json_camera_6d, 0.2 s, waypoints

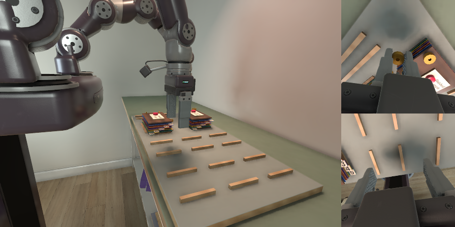R 18 14 461, -2 96 27, 33 26 -91, 86. L 70 -60 841, -2 96 26, 82 17 -54, 22. Base. Camera 261, 3 -96 -26
{"right": {"position": [0.018, 0.014, 0.461], "rotation": [0.942, -0.071, 0.328, 0.335, 0.258, -0.906], "gripper": 0.086}, "left": {"position": [0.070, -0.060, 0.841], "rotation": [0.569, -0.203, 0.797, 0.822, 0.169, -0.544], "gripper": 0.022}, "base": [0.000, 0.000, 0.000]}

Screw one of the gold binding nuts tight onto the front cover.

{"right": {"position": [0.018, 0.014, 0.461], "rotation": [0.942, -0.072, 0.328, 0.335, 0.259, -0.906], "gripper": 0.086}, "left": {"position": [0.045, -0.076, 0.815], "rotation": [0.488, -0.214, 0.846, 0.872, 0.157, -0.463], "gripper": 0.000}, "base": [0.000, 0.000, 0.000]}
